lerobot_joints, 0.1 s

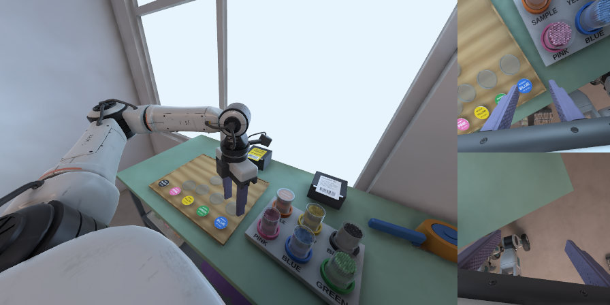R joints 151 78 -119 111 -67 114 -120, 330 -400 273, 0 0 -100, -42 -91 0, 128. L joints 108 69 -98 125 -80 93 43, 358 287 135, 0 0 -100, -23 -97 0, 60. Torso joints 310. Base. Camera 131 66 502, 58 63 -52, 73 -68 0
{"right_j1.pos": 150.7, "right_j2.pos": 77.9, "right_j3.pos": -118.8, "right_j4.pos": 111.4, "right_j5.pos": -67.0, "right_j6.pos": 114.3, "right_j7.pos": -119.9, "right_grip.pos": 100, "left_j1.pos": 107.9, "left_j2.pos": 69.4, "left_j3.pos": -97.8, "left_j4.pos": 125.1, "left_j5.pos": -79.6, "left_j6.pos": 93.4, "left_j7.pos": 42.5, "left_grip.pos": 47, "t1.pos": 310.0, "forward.pos": 0.0, "left.pos": 0.0, "turn_left.pos": 0.0}

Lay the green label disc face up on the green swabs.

{"right_j1.pos": 150.7, "right_j2.pos": 77.8, "right_j3.pos": -118.8, "right_j4.pos": 111.4, "right_j5.pos": -67.1, "right_j6.pos": 114.3, "right_j7.pos": -119.8, "right_grip.pos": 100, "left_j1.pos": 107.5, "left_j2.pos": 79.3, "left_j3.pos": -97.3, "left_j4.pos": 126.1, "left_j5.pos": -81.5, "left_j6.pos": 96.3, "left_j7.pos": 33.9, "left_grip.pos": 47, "t1.pos": 310.0, "forward.pos": 0.0, "left.pos": 0.0, "turn_left.pos": 0.0}
